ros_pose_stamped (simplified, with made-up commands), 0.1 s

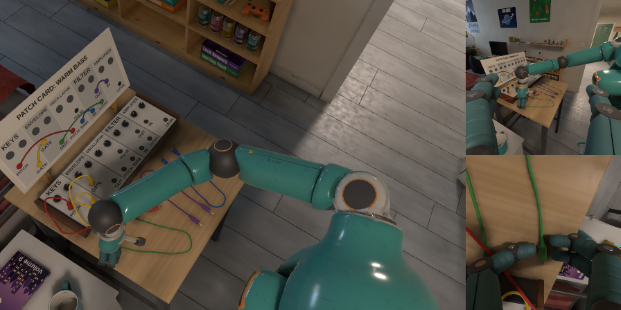R 522 -56 13, 0 -1 -100, -14 99 -1, 18, tips 0 -18 129, 12 17 130, -12 17 131. L 326 207 350, 28 -96 -7, -96 -28 -2, 126, tips 0 75 145, 12 -74 147, -12 -74 147. Base. Camera 286 175 1071, 3 -51 -86, -93 -33 15
right_pose: {position: {x: 0.5223, y: -0.0558, z: 0.0128}, orientation: {x: -0.068, y: 0.998, z: -0.005, w: 0.002}}
right_gripper: {position: 0.0181}
right_thumb: {thumb_x: 0.0000, thumb_y: -0.0183, thumb_z: 0.1291}
right_index: {index_x: 0.0115, index_y: 0.0166, index_z: 0.1302}
right_middle: {middle_x: -0.0115, middle_y: 0.0172, middle_z: 0.1306}
left_pose: {position: {x: 0.3263, y: 0.2072, z: 0.3496}, orientation: {x: 0.581, y: -0.443, z: 0.550, w: 0.403}}
left_gripper: {position: 0.1261}
left_thumb: {thumb_x: 0.0000, thumb_y: 0.0752, thumb_z: 0.1454}
left_index: {index_x: 0.0115, index_y: -0.0741, index_z: 0.1465}
left_middle: {middle_x: -0.0115, middle_y: -0.0741, middle_z: 0.1465}
base: {forward: 0.0000, left: 0.0000, turn_left: 0.000}

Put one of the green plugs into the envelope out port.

right_pose: {position: {x: 0.5218, y: -0.0566, z: 0.0018}, orientation: {x: -0.067, y: 0.998, z: -0.004, w: 0.001}}
right_gripper: {position: 0.0185}
right_thumb: {thumb_x: 0.0000, thumb_y: -0.0182, thumb_z: 0.1291}
right_index: {index_x: 0.0115, index_y: 0.0165, index_z: 0.1303}
right_middle: {middle_x: -0.0115, middle_y: 0.0175, middle_z: 0.1308}
left_pose: {position: {x: 0.3263, y: 0.2072, z: 0.3498}, orientation: {x: 0.581, y: -0.443, z: 0.550, w: 0.403}}
base: {forward: -0.0001, left: -0.0001, turn_left: 0.000}
